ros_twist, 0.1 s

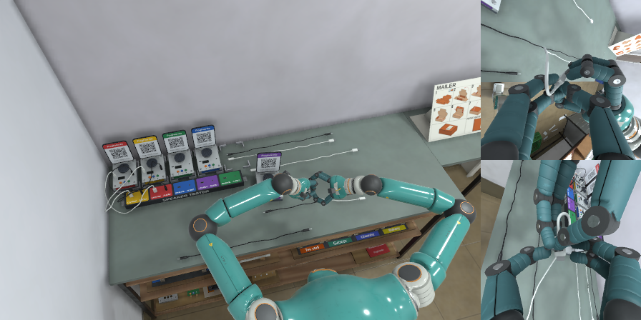R 503 -88 243, 44 71 -55, 77 2 64, 25, tips 0 -22 129, 12 21 131, -12 20 131. L 487 -81 258, 20 -63 -75, 20 -72 66, 0, tips 0 5 144, 12 -11 147, -12 2 143. Base. Camera -122 327 1388, 58 -12 -80, -22 -98 -1

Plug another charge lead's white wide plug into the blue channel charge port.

right_twist: {linear: {x: 0.000, y: 0.000, z: 0.000}, angular: {x: 0.00, y: 0.00, z: 0.00}}
right_gripper: {position: 0.025}
right_thumb: {thumb_x: 0.000, thumb_y: 0.000, thumb_z: 0.000}
right_index: {index_x: 0.000, index_y: 0.000, index_z: 0.000}
right_middle: {middle_x: 0.000, middle_y: 0.000, middle_z: 0.000}
left_twist: {linear: {x: 0.000, y: 0.000, z: 0.000}, angular: {x: 0.00, y: 0.00, z: 0.00}}
left_gripper: {position: 0.000}
left_thumb: {thumb_x: 0.000, thumb_y: 0.000, thumb_z: 0.000}
left_index: {index_x: 0.000, index_y: 0.000, index_z: 0.000}
left_middle: {middle_x: 0.000, middle_y: 0.000, middle_z: 0.000}
cmd_vel: {linear: {x: -0.008, y: -0.112}, angular: {z: 0.00}}
